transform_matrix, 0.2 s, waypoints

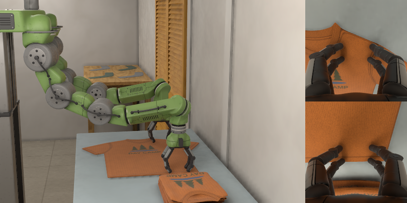R 605 -321 797, 0 0 -100, 100 0 0, 59, tips 18 -38 147, 18 37 147, -18 37 147, -18 -37 147. L 605 88 797, 0 0 -100, 100 0 0, 59, tips 18 38 146, 18 -37 147, -18 -37 147, -18 37 147. Base. Camera 249 -1952 1425, 15 97 -21, 99 -15 0
right matrix: -0.002 1.000 0.000 0.605 1.000 0.002 -0.002 -0.321 -0.002 0.000 -1.000 0.797; gripper: 0.059; thumb: 0.018 -0.038 0.147; index: 0.018 0.037 0.147; middle: -0.018 0.037 0.147; ring: -0.018 -0.037 0.147
left matrix: 0.002 1.000 0.001 0.605 1.000 -0.002 -0.002 0.088 -0.002 0.001 -1.000 0.797; gripper: 0.059; thumb: 0.018 0.038 0.146; index: 0.018 -0.037 0.147; middle: -0.018 -0.037 0.147; ring: -0.018 0.037 0.147
base: 0.000 0.000 0.000

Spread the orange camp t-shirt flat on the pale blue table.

right matrix: -0.002 1.000 -0.001 0.604 1.000 0.002 -0.002 -0.321 -0.002 -0.001 -1.000 0.795
left matrix: 0.001 1.000 0.001 0.605 1.000 -0.001 -0.002 0.088 -0.002 0.001 -1.000 0.796; thumb: 0.018 0.037 0.147; ring: -0.018 0.038 0.147
